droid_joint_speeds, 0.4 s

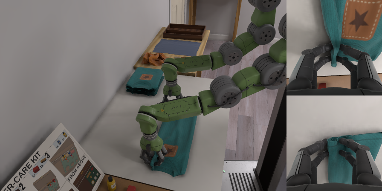R joints -9 -7 48 47 144 113 -14, 481 -127 16, -8 2 -100, -96 25 8, 26, tips 18 -22 146, 18 20 145, -18 20 146, -18 -20 146. L joints 7 25 27 28 30 -102 11, 580 263 13, -8 2 -100, -96 25 8, 7, tips 18 15 142, 18 -8 139, -18 -11 140, -18 9 140. Torso joints 773. Base. Camera 538 1052 916, 8 -82 -57, -100 -6 -5

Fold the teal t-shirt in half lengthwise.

[0.00, 0.00, 0.00, 0.00, 0.00, 0.00, 0.00, 0.57, 0.000, -0.013, 0.002, 0.000, 0.016, 0.001, 0.000, 0.017, 0.002, 0.000, -0.016, 0.002, 0.00, 0.02, -0.03, -0.01, -0.01, 0.02, -0.01, 0.96, 0.000, 0.018, 0.015, 0.000, -0.034, 0.026, 0.000, -0.035, 0.024, 0.000, 0.035, 0.025, 0.000, 0.000, 0.000, 0.000]
